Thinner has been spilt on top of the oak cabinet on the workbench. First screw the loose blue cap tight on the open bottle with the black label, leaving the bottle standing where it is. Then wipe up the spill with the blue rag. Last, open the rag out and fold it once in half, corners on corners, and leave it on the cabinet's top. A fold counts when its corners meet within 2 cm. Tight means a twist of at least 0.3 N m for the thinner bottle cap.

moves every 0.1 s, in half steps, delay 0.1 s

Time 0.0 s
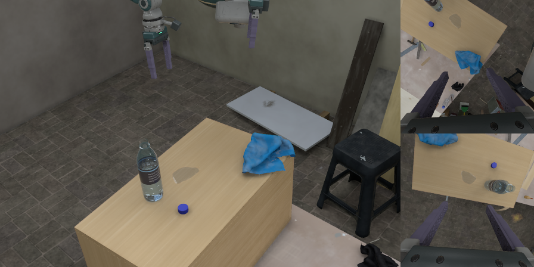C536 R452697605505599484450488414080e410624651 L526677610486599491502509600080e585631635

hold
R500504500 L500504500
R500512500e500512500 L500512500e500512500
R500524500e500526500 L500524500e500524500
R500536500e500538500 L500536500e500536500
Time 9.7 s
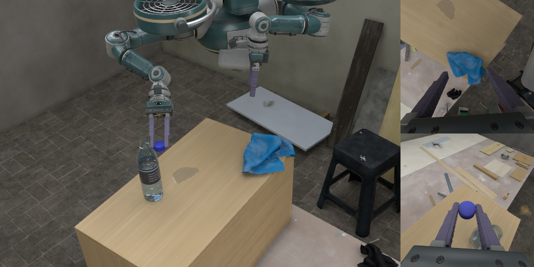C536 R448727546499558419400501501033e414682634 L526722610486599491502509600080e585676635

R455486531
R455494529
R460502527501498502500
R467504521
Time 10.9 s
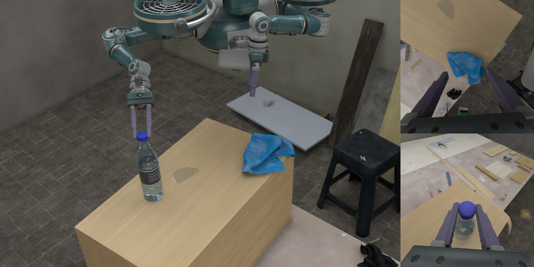C536 R436726555503557418400500496033e408687653 L526722610486599491502509600080e585676635

R500510500
R500508500
R500506500
hold
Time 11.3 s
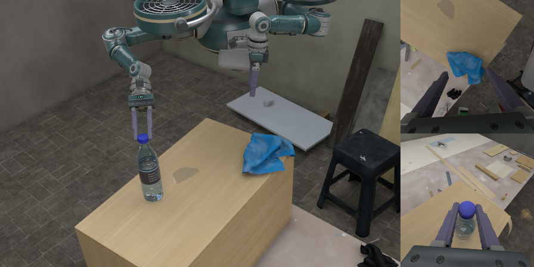C536 R436728555503557418400500496033e408687653 L526722610486599491502509600080e585676635

R500504500
R500504500
R500504500
R500504500
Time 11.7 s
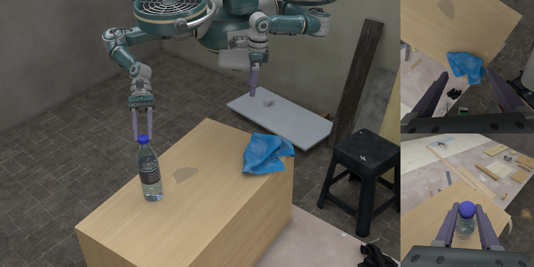C536 R436729555503557418400500496033e408687653 L526722610486599491502509600080e585676635

R500504500
R500504500
R500504500
R500506500
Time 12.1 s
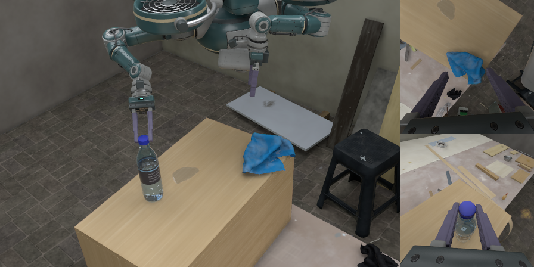C536 R436730555503557418400500496033e408687653 L526722610486599491502509600080e585676635

hold
hold
R500500500
hold
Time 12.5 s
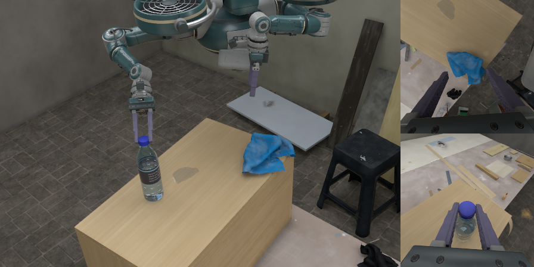C536 R436730555503558418400500496033e408687653 L526722610486599491502509600080e585676635

hold
R500502500
R500504500
R500506500
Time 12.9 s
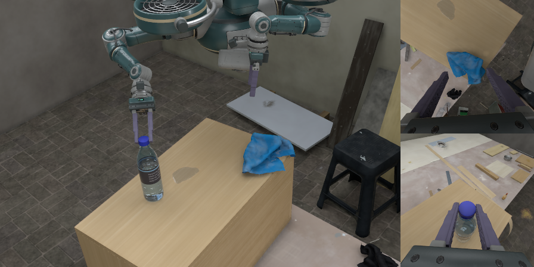C536 R437730555503557418400500496033e408687653 L526722610486599491502509600080e585676635

hold
R498506501502506499500
R498504501502518499500
R498504501500526500500
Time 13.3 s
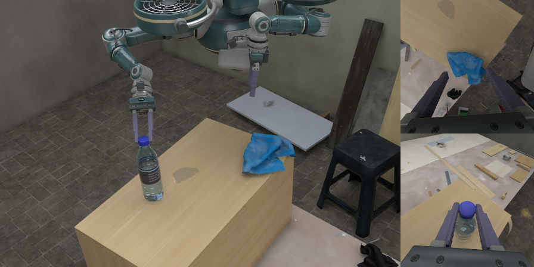C536 R436730555501557418400500499033e408687652 L526722610486599491502509600080e585676635

R498504501500530500500
R498504501502530499500
R498504501500530500500
R498502501500530500500
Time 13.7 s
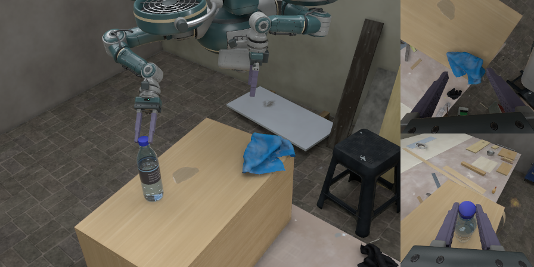C536 R436730555484558420402500519033e409686646 L526722610486599491502509600080e585676635

R498504501500530500500
R498504501500524500500
hold
hold
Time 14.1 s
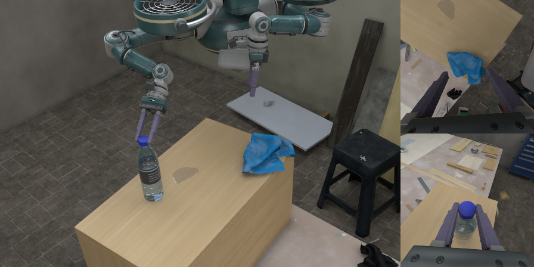C536 R436730555470557424407500536033e412683637 L526722610486599491502509600080e585676635

hold
R500500500500500500521
R500498500502500499500
hold
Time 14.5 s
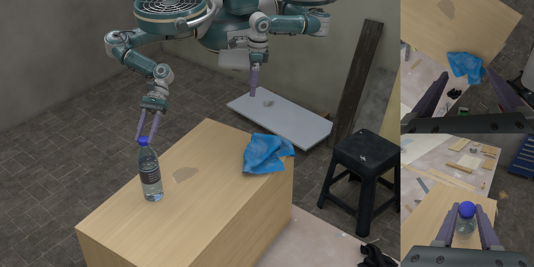C536 R436730556470557424407500537034e413683636 L526722610486599491502509600080e585676635

R500498500502500499500
R500500500510498497500
R500502500518494492500
R501502502528486489500
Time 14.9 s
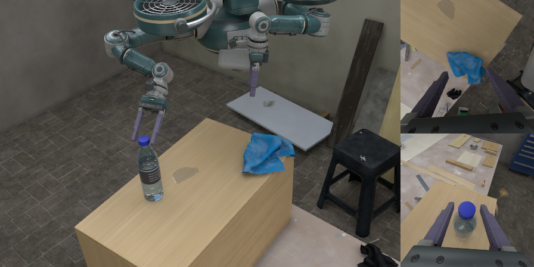C536 R436730556471562427407500536054e413683636 L526722610486599491502509600080e585676635

R501502502534480489500
R503502501539472490500
R505502503543466490500
R503502503546456494500
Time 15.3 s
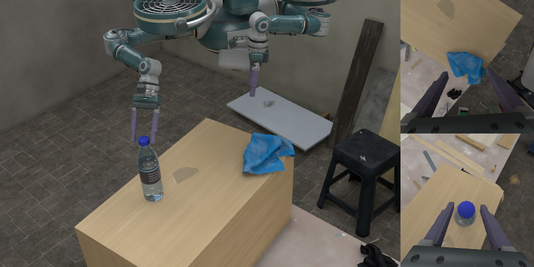C536 R436731556487580441402500521054e412682638 L526722610486599491502509600080e585676635

R504502505547450497500
R504502505549442501500
R504502505548434506500
R503502503541426510500
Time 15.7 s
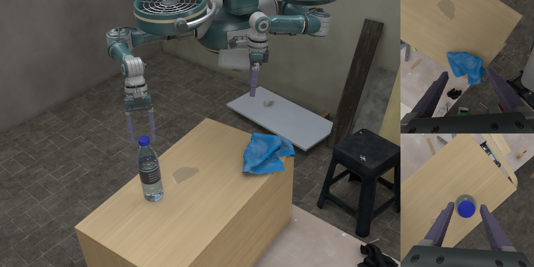C536 R436731557504595471401500484054e417677629 L526722610486599491502509600080e585676635

R501500504534420514500
R500500500500500500500
hold
hold
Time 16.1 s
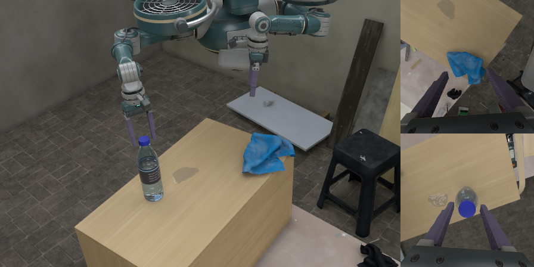C536 R437731557507599484407500462054e425674619 L526722610486599491502509600080e585676635

hold
hold
R498500501503500501500
R498502501510496505500
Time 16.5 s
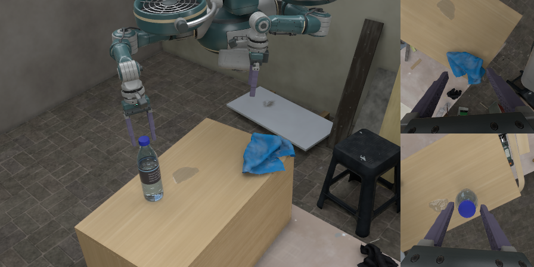C536 R437731557507598483407500464054e423675622 L526722610486599491502509600080e585676635

R498502501518492509500
R500500500500500500500
hold
hold
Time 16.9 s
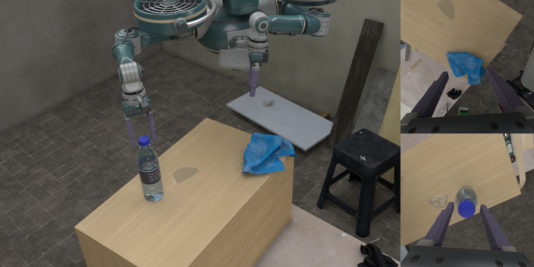C536 R436731557505599486407500463054e426674619 L526722610486599491502509600080e585676635

hold
hold
hold
E496491
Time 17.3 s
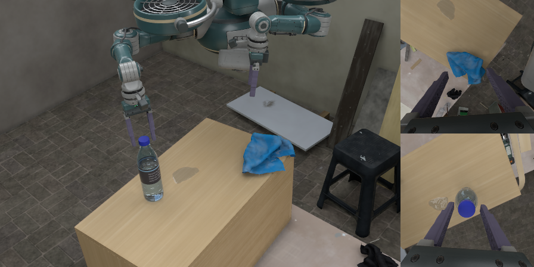C536 R436731557506599485407500464054e424674620 L526722610486599491502509600080e585676635

E486467
E471434
E457401
E446377
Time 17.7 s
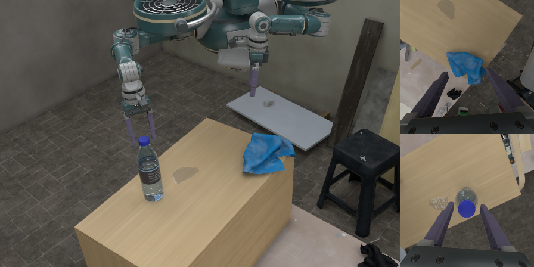C536 R436731557506599485407500464054e424674620 L526722610486599491502509600080e585676635

E442366
E443370
E452389
E466421
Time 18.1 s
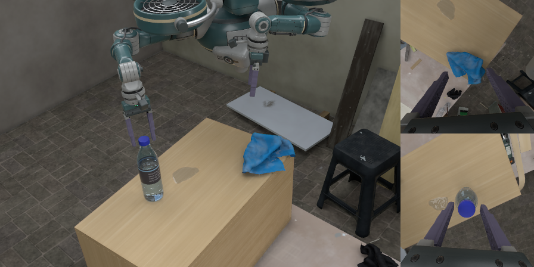C536 R436731557506599485407500464054e424674620 L526722610486599491502509600080e585676635

hold
hold
hold
hold
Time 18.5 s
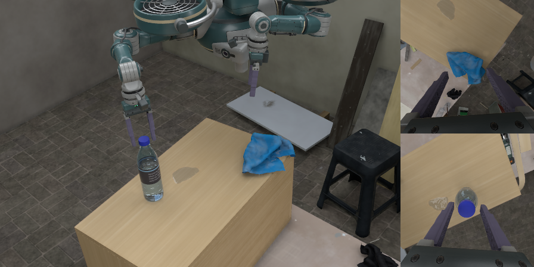C536 R436731557506599485407500464054e424674620 L526722610486599491502509600080e585676635

hold
hold
hold
R500500500497460505500
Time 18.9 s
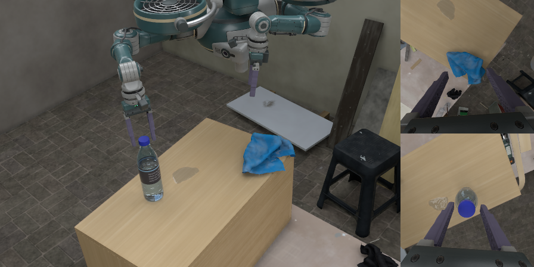C536 R436731557506599485407500464054e424674620 L526722610486599491502509600080e585676635

R500500500495420512500
R500500500495398515500
R500500500495396515500
R500500500495398515500
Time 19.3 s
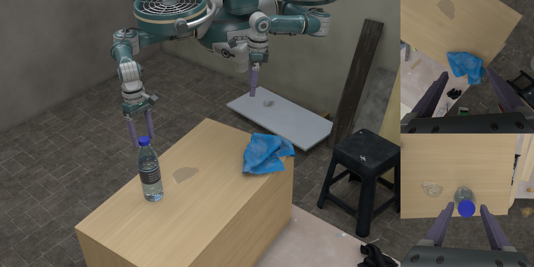C536 R436731557506599485440492421054e424675620 L526722610486599491502509600080e585676635

R500500500495398515500
R500500500495398515500
R500500500495398515500
R500500500495396515500
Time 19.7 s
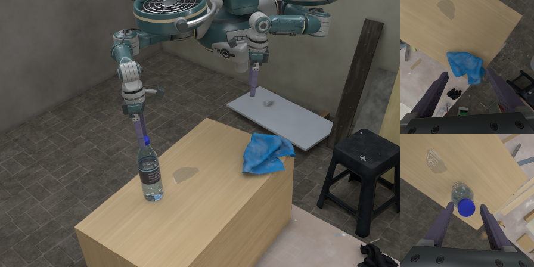C536 R437731557506599485508485401054e424675620 L526722610486599491502509600080e585676635

R500500500495396515500e502494499
R500500500495396515500
R500500500495398515500
R500500500495398515500
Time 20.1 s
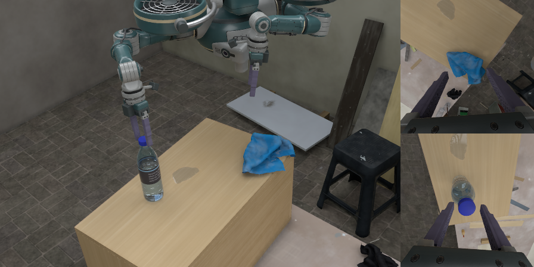C536 R437731557506599486573486434054e424675620 L526722610486599491502509600080e585676635

R500500500496406514500
R500500500501436510500
R498502501508474506500
R498502501512496505500
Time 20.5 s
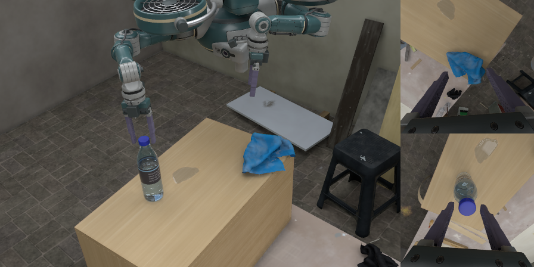C536 R436731557505599488598493482054e425675620 L526722610486599491502509600080e585676635

R498502501512500505500
R500500500510500505500
R501500502510500505500
R501500502508500503500
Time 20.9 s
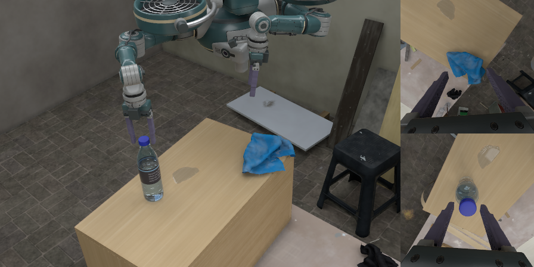C536 R436731557502600496598498482054e429675615 L526722610486599491502509600080e585676635

R500500500507500502500
R500500500
hold
hold
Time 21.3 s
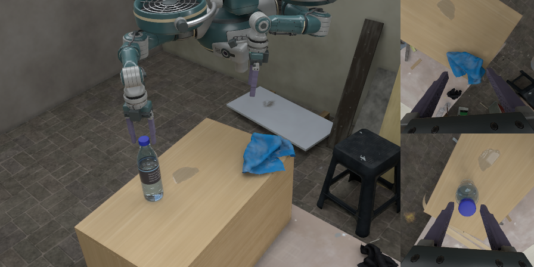C536 R437732557500600500598500482054e433674613 L526722610486599491502509600080e585676635

hold
R499502498 L500498500
Re502500499 L500492500e500492500
R500502500e500492497 L500484500e499482498
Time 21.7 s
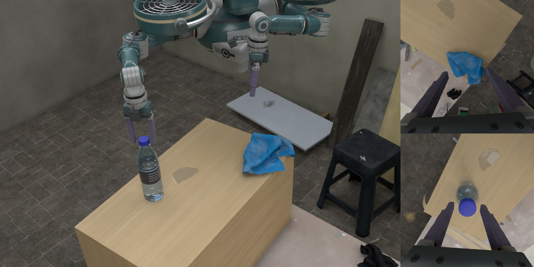C536 R436732557500600500598500482054e433674613 L526722610486599491502509600080e585676635

Re499486498 L500474500e499474498
Re497480500 L500468500e500470500
Re497480500 L500464500e500466500
Re499480498 L500462500e500462500
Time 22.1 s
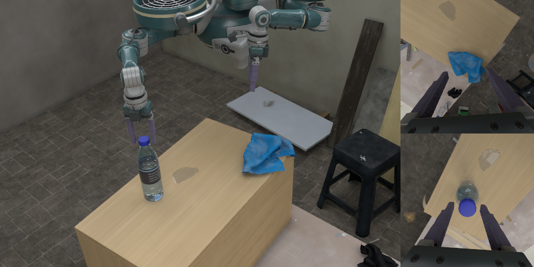C536 R436732557500600500598500482054e433672613 L526716610486599491502509600080e585671635

Re500480497 L500462500e500462500
R500500500e502480499 L500462500e499464498
Re500478497 L500462497e500464500
Re503478497 L500468497e503466500
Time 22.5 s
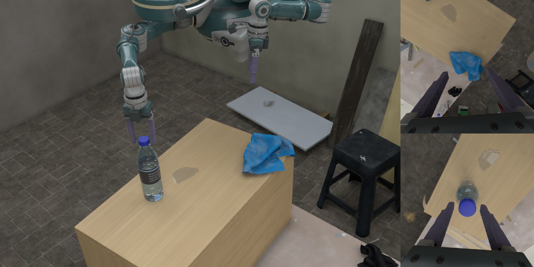C536 R436732557500600500598500482054e432668613 L526708610486599491502509600080e584664635

R500500500e503482497 L500480500e503476500
L500490500
hold
hold
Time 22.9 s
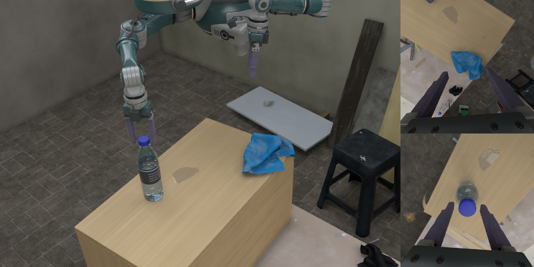C536 R436732557500600500598500482054e433664612 L526705610486599491502509600080e585659635

hold
hold
R500498500501500502460
R500498500501500502460
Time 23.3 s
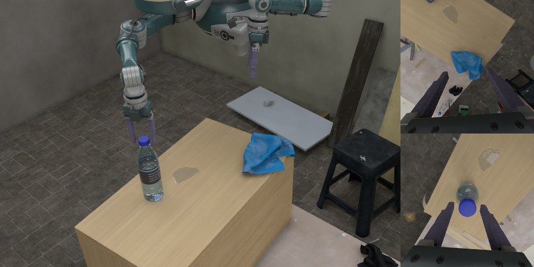C536 R436732557500600500598500482054e433664612 L526705610486599491502509600080e585659635

R500498500500500500460
hold
R500500500500500500460
R500500500500500500460
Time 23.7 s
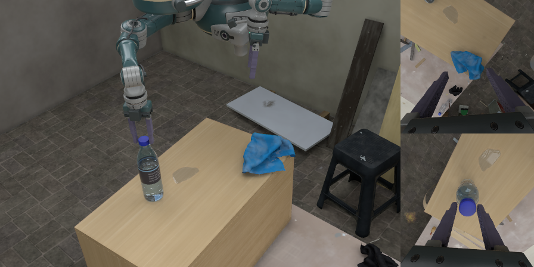C536 R436731557500600500598500482036e433664612 L526705610486599491502509600080e585659635

hold
hold
hold
hold
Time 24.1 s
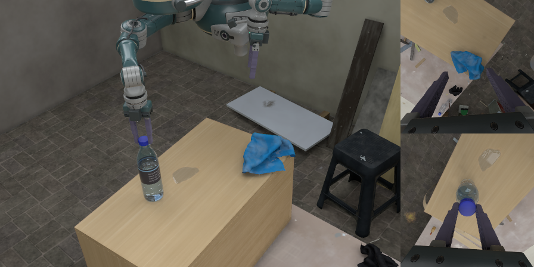C536 R436731557500600500598500482034e433664612 L526705610486599491502509600080e585659635

R500502500500524500500
R500502500500564500500
R500504500500596500500
R500504500500606500500
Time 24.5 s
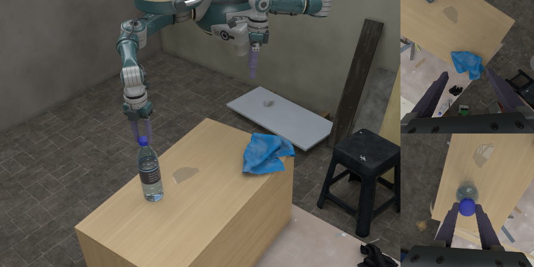C536 R436731557500600500589500454034e433664612 L526705610486599491502509600080e585659635

R500504500500608500500
R500504500500608500500
R500504500500608500500
R500504500500610500500
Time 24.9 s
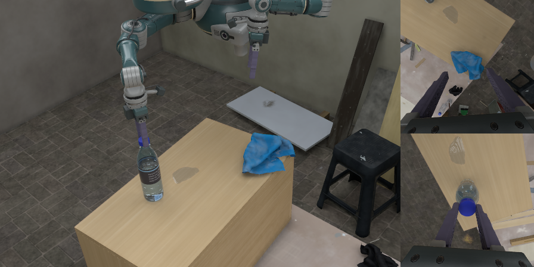C536 R436731557500600500532500405034e433664612 L526705610486599491502509600080e585659635

R500504500500608500500
R500504500500610500500
R502504499500610500500
R502504499498608501500
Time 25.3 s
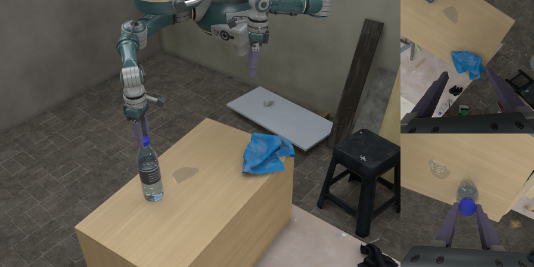C536 R436732557500600501457501410034e433664612 L526705610486599491502509600080e585659635

R501504502498608501500
R500504500498608501500
R500504500500608500500
R500502500500610500500
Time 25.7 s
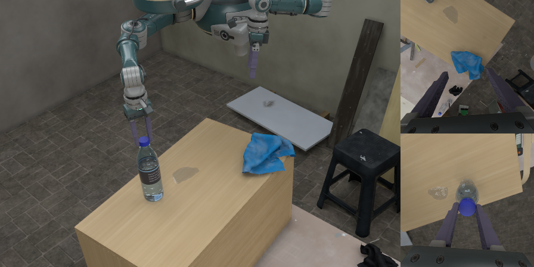C536 R436732557500600501406500465034e433664612 L526705610486599491502509600080e585659635

R499502498498610501500
R500504497498610501500
R500504500498610501500
R500504500498608501500
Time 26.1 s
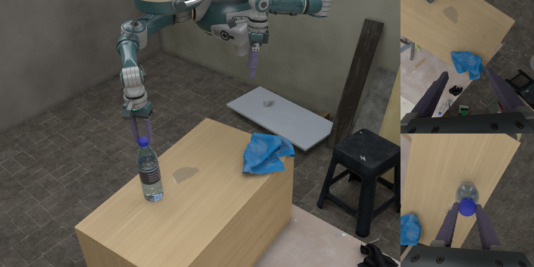C536 R436732557500600500409500541034e433664612 L526705610486599491502509600080e585659635

R499502498500610500500
R499502498500610500500
R500504500498608501500
R500504500500608503500
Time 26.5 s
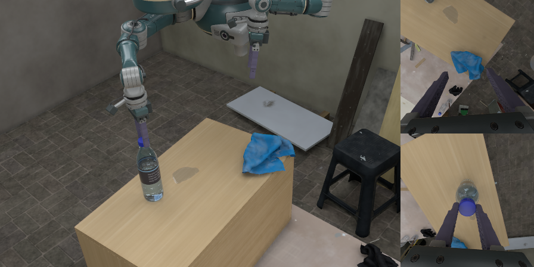C536 R436732557501600500463500593034e433664612 L526705610486599491502509600080e585659635

R497504500501608502500
R497504500500610500500
R498504501500608500500
R500504500501610502500
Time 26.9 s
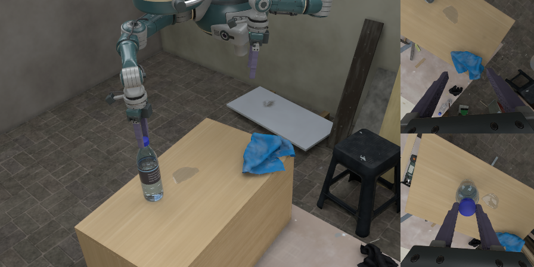C536 R436732557501600500538500592034e433665612 L526705610486599491502509600080e585659635

R500504500501608502500
R498504501500600500500
R498504501500562500500
hold
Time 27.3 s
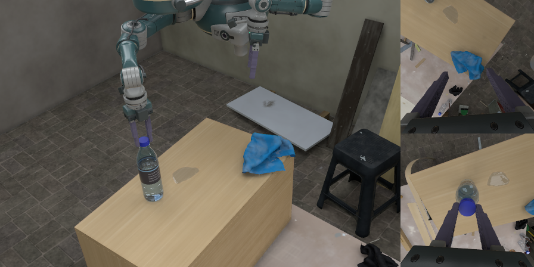C536 R436732557501600500589500545034e433665612 L526705610486599491502509600080e585659635

hold
R500500500500500500500
hold
hold
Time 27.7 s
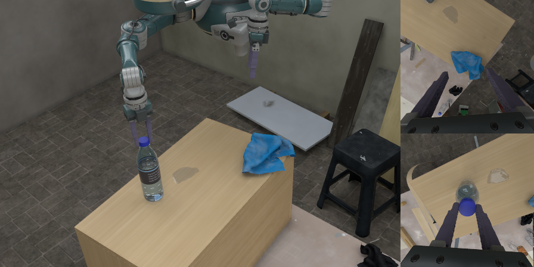C536 R436732557500600500591500541034e433665612 L526705610486599491502509600080e585659635

hold
hold
R500500500500500500512
hold
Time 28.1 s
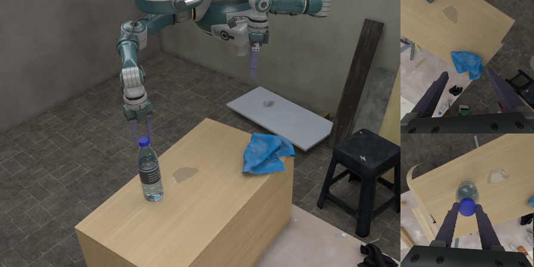C536 R436732557501600500591500541034e433665612 L526705610486599491502509600080e585659635

hold
hold
hold
hold
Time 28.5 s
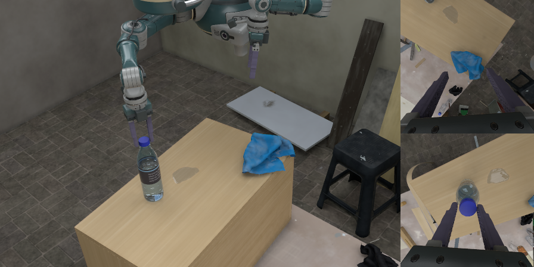C536 R436732557501600500591500541044e433665612 L526705610486599491502509600080e585659635

hold
hold
R500502500500480500500
R500502500500438500500
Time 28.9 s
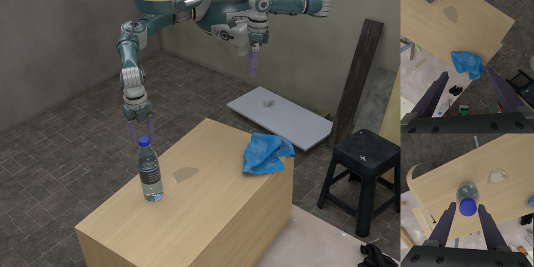C536 R436732557501600500591500542046e433665612 L526705610486599491502509600080e585659635

R501502502500402500500
R501502502500390500500
R498500501498388501500
R497500500498386501500
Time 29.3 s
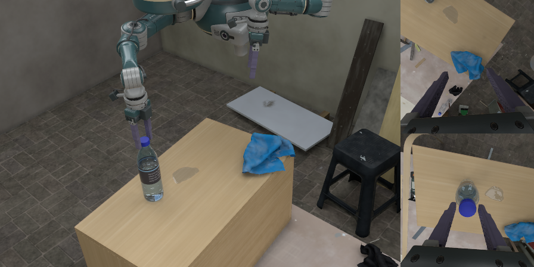C536 R436732557500600500545500589046e433665612 L526705610486599491502509600080e585659635

R500500500500386500500
R502500499500386500500
R500500500500386500500
R500500500500388500500
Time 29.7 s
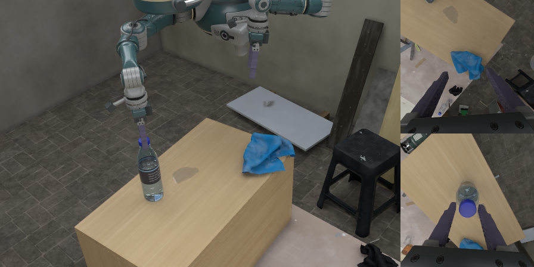C536 R436732557500600500467500594046e433666612 L526705610486599491502509600080e585659635

R500500500500388500500
R500500500500386500500
R500500500500388500500
R500500500500386500500
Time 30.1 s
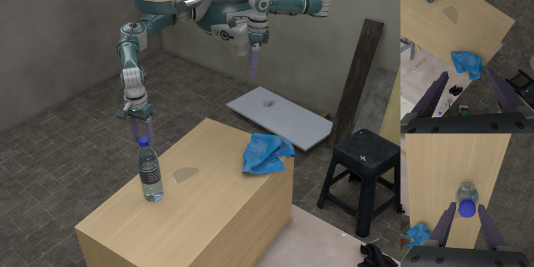C536 R436732557500600500409500542046e433666612 L526705610486599491502509600080e585659635

R500500500500386500500
R500500500500386500500
R500500500500386500500
R500500500500386500500e498496501
